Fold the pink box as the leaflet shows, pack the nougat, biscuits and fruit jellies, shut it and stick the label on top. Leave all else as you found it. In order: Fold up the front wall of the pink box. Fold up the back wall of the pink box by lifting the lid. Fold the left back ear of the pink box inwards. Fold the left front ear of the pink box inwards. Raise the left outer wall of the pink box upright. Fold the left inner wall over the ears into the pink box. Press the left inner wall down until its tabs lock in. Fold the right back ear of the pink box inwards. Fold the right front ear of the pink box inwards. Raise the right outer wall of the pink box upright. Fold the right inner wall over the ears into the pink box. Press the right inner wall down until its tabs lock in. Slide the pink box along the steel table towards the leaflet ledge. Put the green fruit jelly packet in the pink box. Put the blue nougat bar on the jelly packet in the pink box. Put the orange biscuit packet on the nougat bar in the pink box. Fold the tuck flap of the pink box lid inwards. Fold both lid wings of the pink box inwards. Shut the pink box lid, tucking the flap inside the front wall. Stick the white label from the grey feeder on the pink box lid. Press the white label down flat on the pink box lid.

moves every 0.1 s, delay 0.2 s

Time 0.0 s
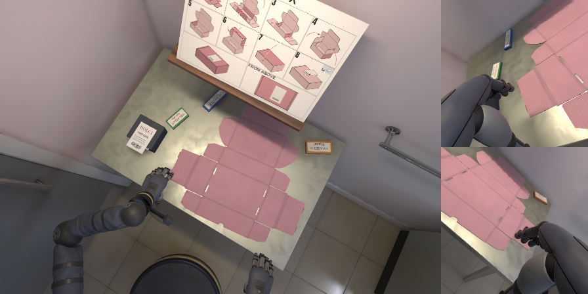C577 R526763199500600500536500593096t515488623i521606624m504606625r487607622l472604602e574751131 L447771272500600500464500407096t515512623i521394624m504394625r487393622l472396602e369761232

hold
R500497500 L500497500
R500490500e500491500 L500490500e500491500
R500482500e500482500 L500482500e500482500
R500476499e500477501 L500476499e500477500
R500475499e500478502 L499475499e501477501
R500478500e500479501 L500478500e500480500
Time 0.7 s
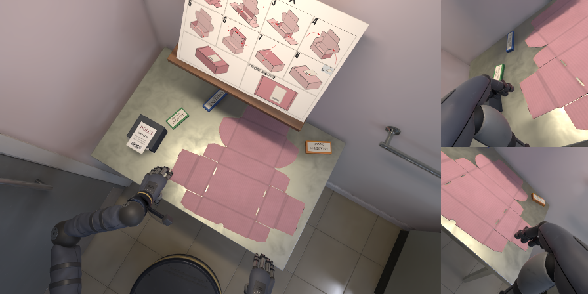C577 R526756199500600500536500593096t515488623i521606624m504606625r487607622l472604602e574744132 L448764272500600500464500407096t515512623i521394624m504394625r487393622l472396602e369754232

R500484501e500481499 L500484501e499482499
R500492500e500487497 L500491500e498488498
hold
hold
hold
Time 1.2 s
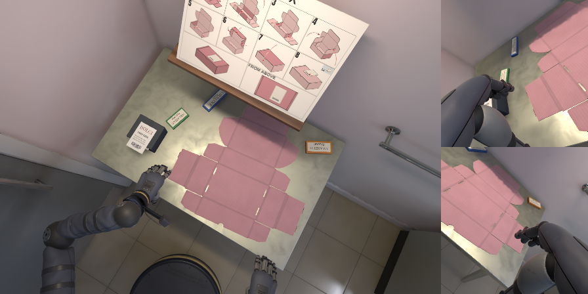C577 R526749199500600500536500593096t515488623i521606624m504606625r487607622l472604602e574736131 L447757272500600500464500407096t515512623i521394624m504394625r487393622l472396602e369746232

hold
hold
B505500494
L500500500 B516500479
L502501502 B530499461
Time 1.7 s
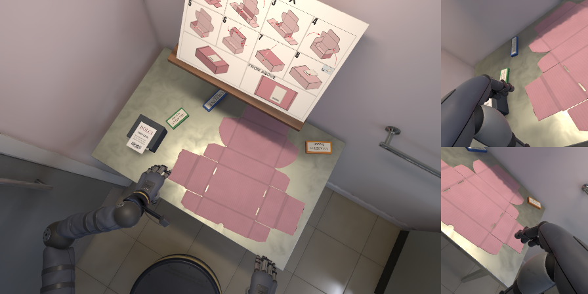C577 R526749199500600500536500593096t515488623i521606624m504606625r487607622l472604602e575736131 L448756272500600500463500407096t515512623i521394624m504394625r487393622l472396602e370746233

B541498447
R504502503 L505503503 B548497439
R502501500 L503501500 B549497438
B546498443
B538498453
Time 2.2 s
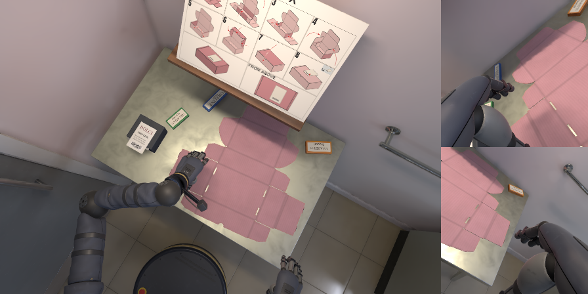C577 R551749200500600500554500584096t515488623i521606624m504606625r487607622l472604602e584736123 L489757287500600500446500416096t515512623i521394624m504394625r487393622l472396602e404746263

B526499466
L497498499 B512500484
R497498499 L495497499
hold
hold
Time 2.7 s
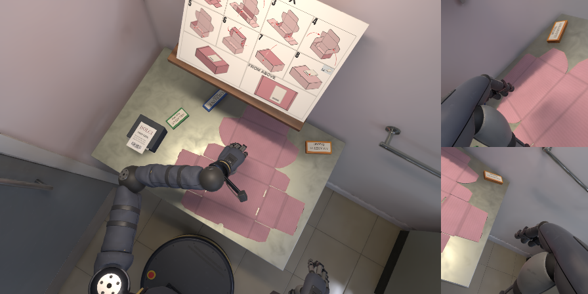C577 R564749198500600500563500578096t515488623i521606624m504606625r487607622l472604602e589736118 L511757291500600500437500422096t515512623i521394624m504394625r487393622l472396602e424746277

hold
hold
hold
hold
R499499499
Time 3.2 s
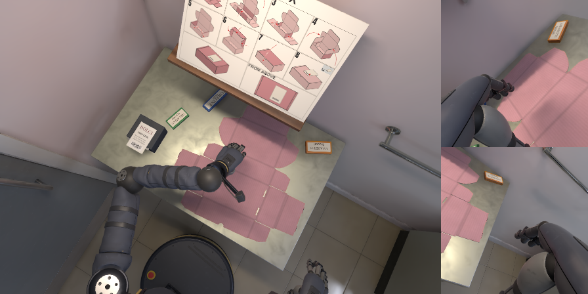C577 R564749198500600500562500578096t515488623i521606624m504606625r487607622l472604602e589736119 L511757291500600500437500422096t515512623i521394624m504394625r487393622l472396602e424746276

hold
R501501501t500502501i500498501m500498500r500498500l500498501 Lt500498501i500502501m500502500r500503500l500502501
R501503505500499500500t500510501i500490501m500489500r500489500l500492504 L496504502t500490501i500510501m500511500r500511500l500508504
R501507510499498500500t500511501i500489501m500488500r500488500l500492504 L491508504499499501500t500489501i500511501m500512500r500512500l500508504
R502513520499497501500t500513500i500487500m500488500r500488500 L483516508498498501500t500487500i500513500m500512500r500512500
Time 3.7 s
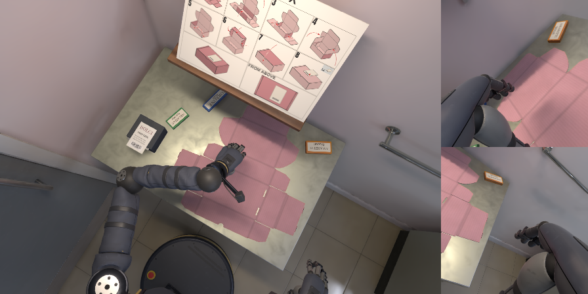C577 R564750199500600500562500578096t515491624i521602625m504603625r488603622l472602604e589737119 L510757291500600500437500422096t515509624i521398625m504397625r488397622l472398604e423747276

R503520529498495501500t500512500i500489500m500488500r500488500l501495503 L477523512498498501500t500488500i500511500m500512500r500512500l501505503
R504524536498494501500t500513500i500488500m500488500r500488500l501488503 L471529515497498502500t500487500i500512500m500512500r500512500l501512503
R505527540498493501500t500514500i500488500m500488500r500488500l500488503 L468532516496497502500t500486500i500512500m500512500r500512500l500512503
R506528541498493501500t500503500i500499500m500499500r500495500l500492501 L467534516497497502500t500497500i500501500m500501500r500505500l500509501
R506528542498493501500t501515498i500494499m500497499r500495500l499496499 L466533516497497503500t501485498i500506499m500503499r500505500l499504499
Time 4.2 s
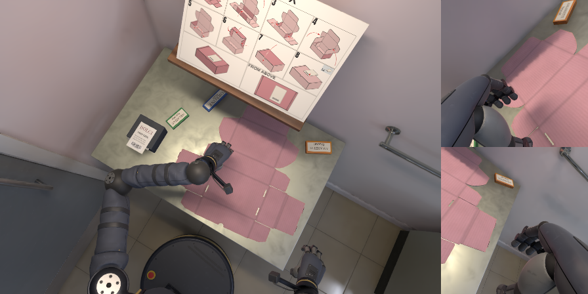C577 R566761215498600496554505584056t515511624i521582626m504583625r488583622l473585610e588743130 L497770298497600495441494420056t515489624i521418626m504417625r488417622l473415610e409751274

R506528542498493501500t500503500i500496500m500495500r500496500l499504498 L466533516497497503500t500497500i500504500m500505500r500504500l500498498
R506528542498493501500t500503500m500495500l499498498 L467533516497497502500m500505500l500500499
R505528541498493501500m500496501l500500499 L470530515497497502500t499503501m500504501l500502500
R505528541499493501500t500512498i500493499m500498499l500496500 L474526513497498502500t500487498i500507499m500502499l500504500
R506528542499493501500t500499500i500499500m500498500 L482518509498499501500t499500500i500501500m500501500
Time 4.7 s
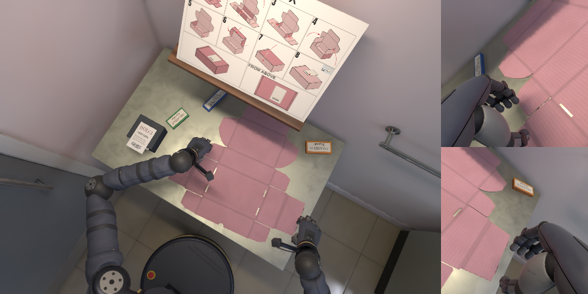C577 R569776238496599490542511590044t515518624i521577625m504578625r488577622l472581609e583750147 L479788306493599489446487417045t515482624i521423625m504422625r488423622l473418609e393754269

R507528542498493501500i500501500m500499500 L489511505499499501500t500502500i500499500m500501500
R506526539498494501500e486500531 L495505502
R505523535499494500500 L498502501
R504517527500496500500
R503511518500497500500
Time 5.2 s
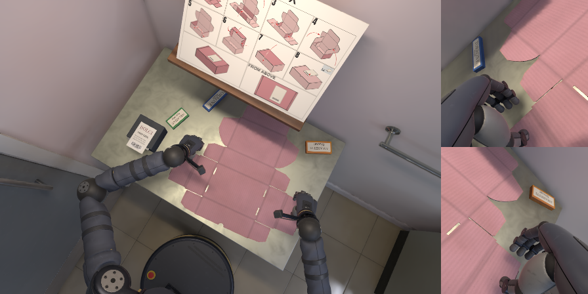C577 R572791259496599485530516594044t515518624i521576625m504576625r488577622l472579610e575752164 L473794309492599487447484417043t515482624i521424625m504424625r488423622l473421609e389754267

R502505509
hold
R500500500
hold
hold
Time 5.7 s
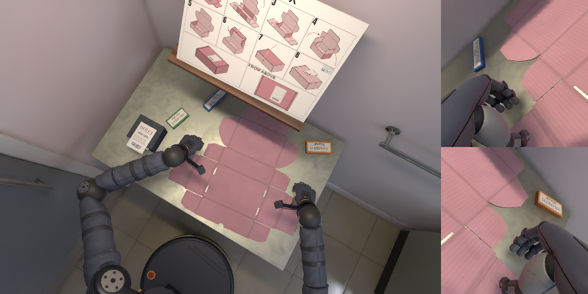C577 R573794264496599485528516595044t515517624i521576625m504576625r488577622l472579610e573752169 L473794309491599487447484417043t515482624i521424625m504424625r488423622l473421609e389754267

R499504499 L500504499
R498510499 L500510499
R498516499 L501516498
R497518499 L501519497e498503498
R494515496 L501515494
R492509492 L502508490
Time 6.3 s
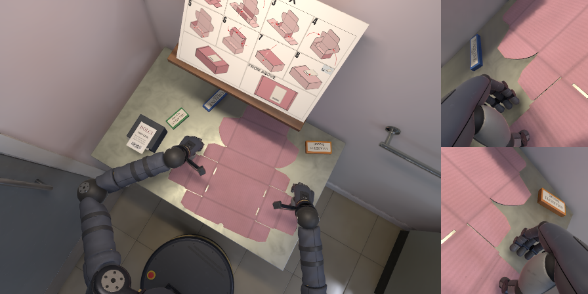C577 R572799264496599485528516595044t515517624i521576625m504576625r488577622l472579610e572755168 L473799308491599486447484417043t515482624i521424625m504424625r488423622l473421609e388755266

R494504485500502500500 L505504486500502500500
R496504477499503501500 L507503483500503500500
R499504472499504501500 L509503482499504500500
R502504468499505500500 L511503482499505501500
R502504467498505500500i500498500 L511503483499505501500
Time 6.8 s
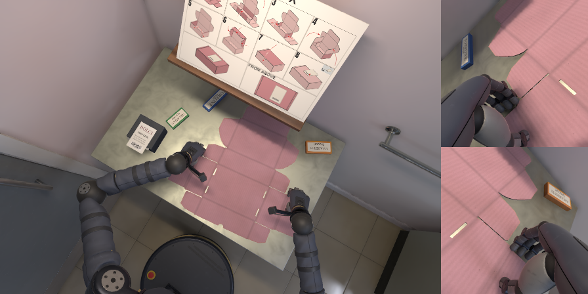C577 R569802257495599486530515594045t515517624i521578625m504576625r488577622l472579610e575758159 L475802303492599488445486418043t515482624i520423625m504424625r488423622l473421609e388756266

R502503469498505501500 L510502484499505501500i501500501
R501501478498504501500 L506500490499504501500
R499497488499502500500i500497500 L502496497499503500500
R491491495501501500500 L505493499500501497500i501500500
R480486496504500499500e503497495 L511491497501499493500
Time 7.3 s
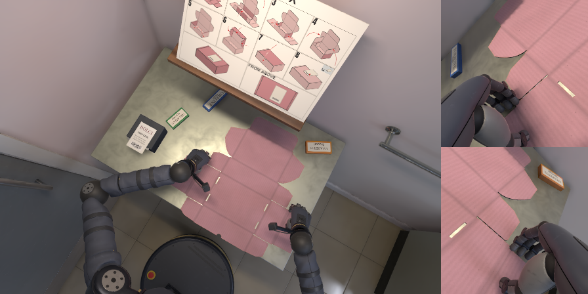C577 R569802243494599486538515591044t515517624i521577625m504576625r488577622l472579610e579760148 L479802296490599488439485422043t515482624i521424626m504424625r488423622l473421609e390757266

R467487491508498498500i500501500 L522493488501497488500
R457491486512497497500 L532496480502496484500
R451496482513498497500 L537499476503496482500i499500500
R449499482514498497500 L537500476503496482500
R449501482514497497500 L536501477502496482500
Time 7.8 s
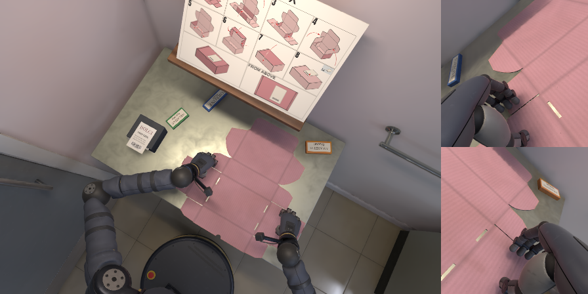C577 R553796238498600501536500593044t515517624i521576625m504576625r488577622l472579610e578763141 L491799290511599491440499420043t515482624i522424626m504424625r488423622l473421609e392763264

R449501482514497497500 L535501478502496483500
R449501482514497497500e483523494 L527505482501496487500e512521488
R449501482513497497500e480525496 L517510488500498492500
R449503482513497497500e476528496 L508514494
R450505483514498497500e473529494 L502516498499499499500
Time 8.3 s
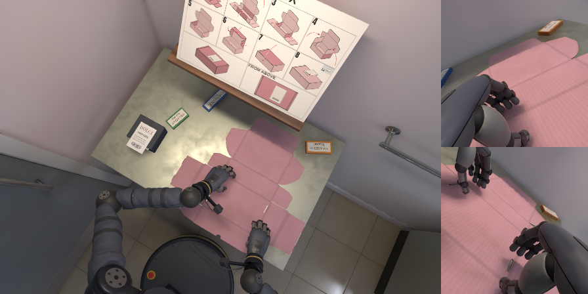C577 R525796229504596528531473591044t515517624i521576625m504576625r488577622l472579610e570777136 L510800279539592495449518416043t515482624i521424626m504424625r488423622l473421609e398775257

R460505487511498497500 L499517499
R473505492508498498500 L500517500499500502500
R487504497 L502517501t498505502
R497502500501500500500 Lt498506502
Lt497506502
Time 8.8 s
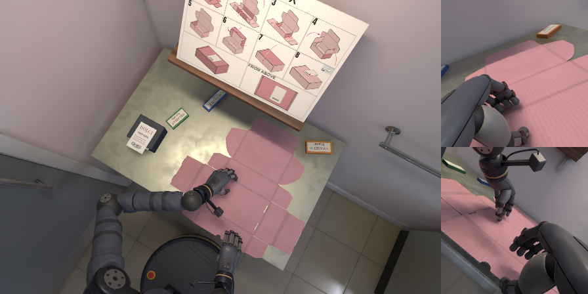C577 R503798222507588547525453585044t515517624i521576625m504576625r488577622l472579610e558788134 L510802277541591494449518416040t517479623i521424626m504424625r488423622l473421609e398776257

Lt497507502
Lt497508502
Lt497508502
R502501503 Lt497509501
R504502504 Lt496510501
hold
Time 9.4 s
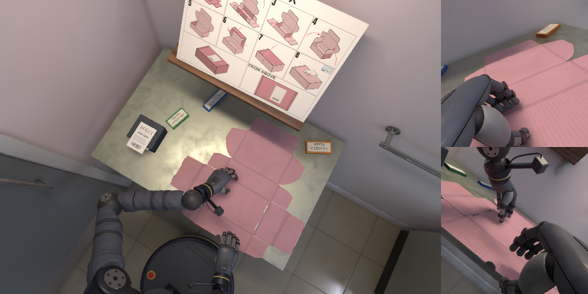C577 R503798222507588547526453584044t515517624i521576625m504576625r488577622l472579610e558788134 L511801278541591494449517416040t516480624i521424626m504424625r488423622l473421609e398775257

Lt496510501
Lt496511501
L501518499
Lt496512501
R502504503
R503509503 Lt495512501
R505513505500499500500 Lt495513501
R507516507 Lt495513500
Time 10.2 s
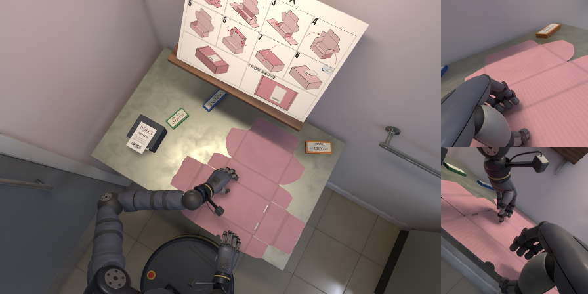C577 R504799223507588547526453584044t515517624i521576625m504576625r488577622l472579610e559788133 L511801278541591494449517416041t516481624i521424626m504424625r488423622l473421609e399775257

R508513509 Lt495514500
R507506510e505495503
R506498509e504496507 Lt495514500
R504492506500501501500e501499507
R504486506499503502500e499500510
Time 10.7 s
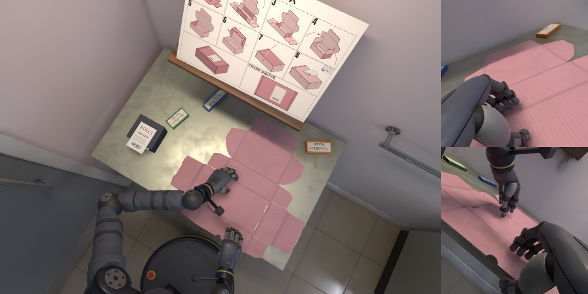C577 R507804226507588547525453584044t515517624i521576625m504576625r488577622l472579610e561786133 L511801278541591494449517416042t515481624i521424626m504424625r488423622l473421609e399775257

R506482508498505502500t499503500e498499514 Lt495515501
R509479513497506503500e498498521
R511477518494506504500t499508500e498496528
R514479523491507505500t499511500e497493533 Lt494516501
R517483526488508507500t500513500e497490536
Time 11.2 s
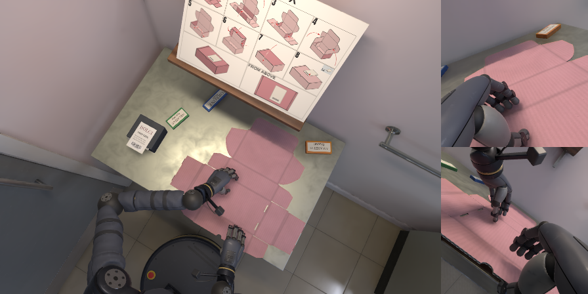C577 R509796230506590543533457584052t515509624i521576625m504576625r488577622l472579610e560785142 L511801278541591494449518416041t516480624i521424626m504424625r488423622l473421609e399776257

R518487529488507508500t501513499 Lt494517500
R519492530489506508500t501512499
R520498530492505506500t501512499
R519503530496503503500t501511499 Lt494518500
R516507526498501501500t501510499
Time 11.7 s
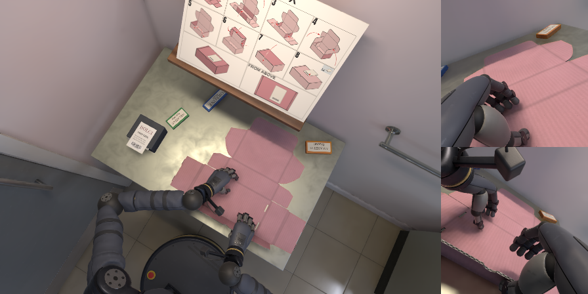C577 R517788242498597524548479586045t514515625i521576625m504576625r488577622l472579610e558781157 L511801278541591494449518416041t516481624i521424626m504424625r488423622l473421609e399776257

R513509521
R510509516 Lt493518500
R508509513
R504505506
R500499498t501507499 Lt493519500
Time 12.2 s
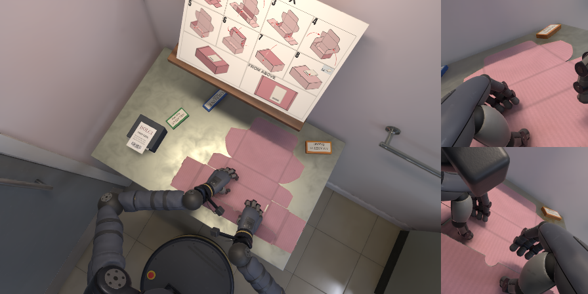C577 R523791252496598522549483585042t515519624i521576625m504576625r488577622l472579610e558779160 L511801278541591494449518416042t516481624i521424626m504424625r488423622l473421609e399776257

R495495489e503500497
R489492480t501505499e503501495
R486494475502499498500t500502499e501504491 Lt493519499
R484499474504498496500t500499500e500507486
R486503477505497496500t500497500e501507484 Lt492519499
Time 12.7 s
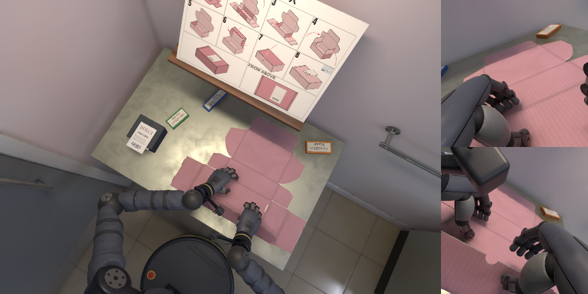C577 R520788246497597523549482585037t516524624i521576625m504576625r488577622l472579610e558780158 L511801278541591494449518416042t516481624i521424626m504424625r488423622l473421609e399776257

R490504484505496496500t500496501
R495503492504497497500t499496501 Lt492518500
R499502498t499496501
Lt493517501
hold
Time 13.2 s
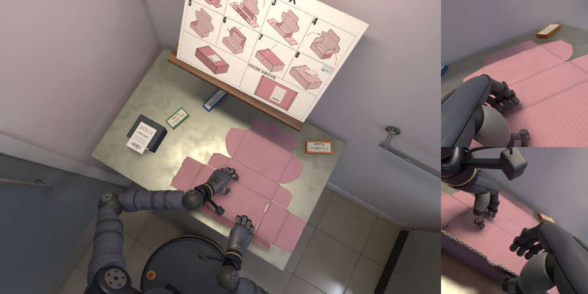C577 R514789237503595531543471585041t515519624i521576625m504576625r488577622l472579610e559782152 L511801278541591494449518416042t515482623i521424626m504424625r488423622l473421609e399776257

Rt500499500 Lt493516501
R501501502 Lt493516500
R500501502
hold
hold
R501504502496501501500t500502500i500499500m500498500r500498500 L499513498t492519500i500497500m500497500r500498500l500498500
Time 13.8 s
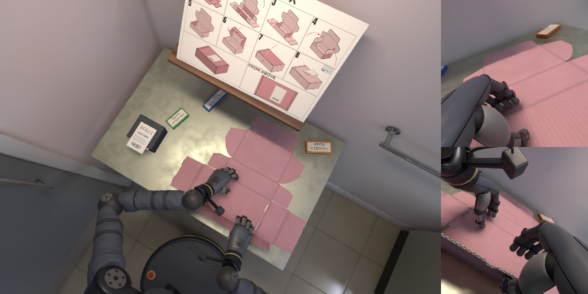C577 R514789237502595531543471586044t515517625i521576625m504576625r488577622l472579610e559783152 L511801278541591494449518416042t516481624i521424626m504424625r488423622l473421609e399776257

R501507504493501501500t500506500i500495500m500495500r500495500l500497500 L499507499t492529498i500489500m500489500r500489500l500489500
R502509505489501502500m500495500r500495500 L498498504500500500500t493540495i500481500m500481500r500482500l500483497
R501511505485502503500t500501500i500495500m500495500r500495500l500497500 L495490511500500498500t494541493i500483500m500483500r500483500l500485496
R501512505483503503500t500498500i500495500m500495500r500495500l500497500 L491486526500499493500t496528492
R501513504483502503500i500495500m500495500r500495500l500497500 L488484540500498490500t503497501
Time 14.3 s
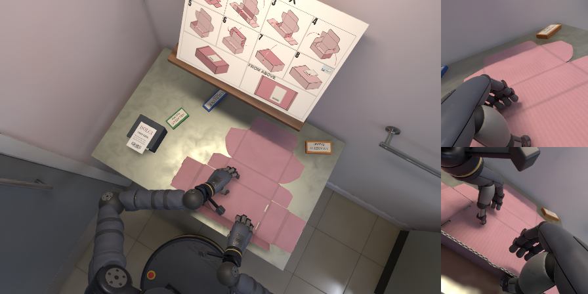C577 R514792238500598518545484588035t515521625i521572625m504572625r488573622l472576610e556782157 L511800279541591493449517415083t510508623i521410626m504410626r488410622l473408608e398774258

R501513504485498502500i500495500m500495500r500495500l500496500 L487487547500498489500t505485505
R502512504488495502500i500495500m500495500r500495500l500496500 L488488551500499488500t505484505
R502510503492491502500i500495500m500495500r500495500l500496500 L489491552499499487500
R501509502496487501500i500495500m500495500r500495500l500495500 L489493552499498487500t502495501
R501506502498489501500i500495500m500495500r500495500l500494500 L490495552499498486500e499485509
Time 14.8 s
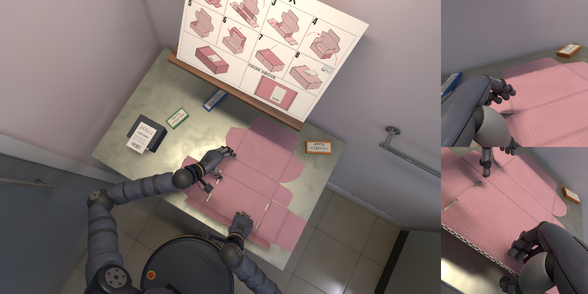C577 R515799239495599491542510590031t515518625i521564625m504564625r488565622l472571610e554780164 L506792303558581494456525414087t514506624i521404626m504404625r488403622l473404607e390767260

R501504501498494501500i500495500m500495500r500495500l500494500 L492496550499498487500
Ri500495500m500495500r500494500l500494500 L494498539500498490500
R500501500500499500500i500499500m500495500r500494500l500494500 L498501524500499493500
R500501500m500495500r500494500l501494500 L500502517500499495500e506487510
Rt500505500i500499500r500494500l501493499 L500501517500499495500e506488509
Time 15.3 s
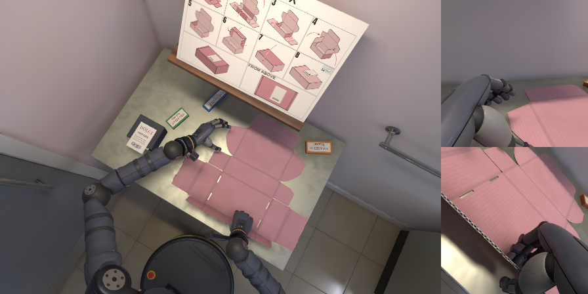C577 R515801240496599486529514594024t515518625i521558626m504556626r488557622l472562610e556779163 L502790327574567494464532412084t515503625i521404626m504404625r488403622l473404607e391759266

Rt501513498i500493498m500498498l500493499 L499501519500499496500e509501503
Rt501521495i499489496m500496497 L499501519499499496500e513517496
Rt502524494i499486495m500494496 L500502519499499495500
Rt501515496i499486494m500494497 L499503517500499494500
Rt500509498i499484494m500494498r500498500l500497500 L499502510
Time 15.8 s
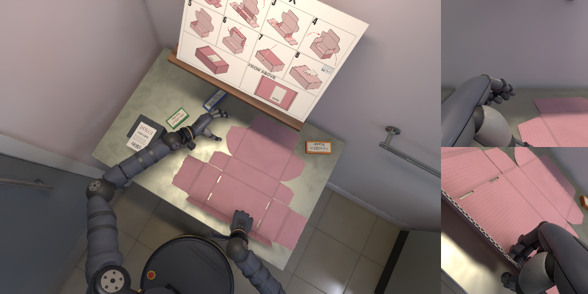C577 R515801240496599487529514595006t516532622i521555625m504553624r488550622l472553609e556779163 L502790337580560495469534411084t515503625i521404626m504404625r488403622l473404607e398762266

Rt500509498i499484494m501494499r500497500l500496500
Rt500511497
Rt500514496i497485494m501495499
Rt499516495 L500500500
Ri494487495
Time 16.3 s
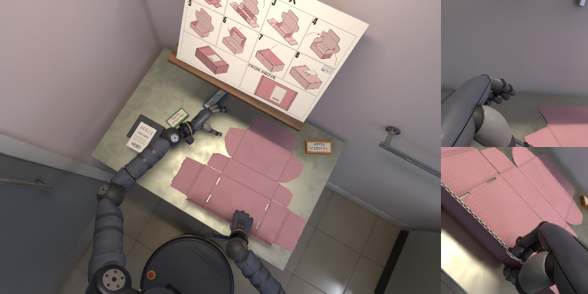C577 R515801240496599487529514595000t517534623i525549624m505546623r488547622l472549609e556779163 L502790341583556496471536411084t515503625i521404626m504404625r488403622l473404607e401766265

hold
R501499499 L502501499
R504496498t499518494 L504501498
R506486498498500501500e507492504 L504503497500500499500
R506474500497500502500 L502506496500500498500
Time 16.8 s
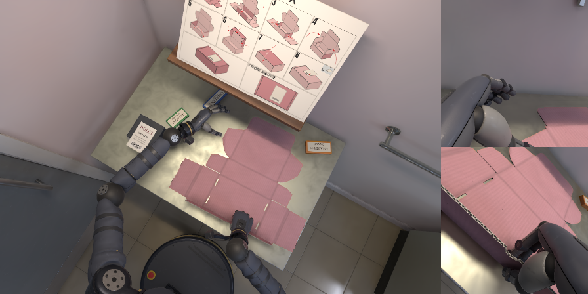C577 R515801239496599487529514595000t517533624i526547625m505545623r488547622l472549609e556779163 L503790341583556496471536411084t515503625i521404626m504404625r488403622l473404607e401767265

R504465502497500502500e508478518 L498509497500500498500
R502461504496500502500e513468522 L496508499500500498500
R502465504496500502500i493488494e515465519 L496505500501499498500
R502475502497500502500e513470513
R501486501e509481506 L500501499500500500500
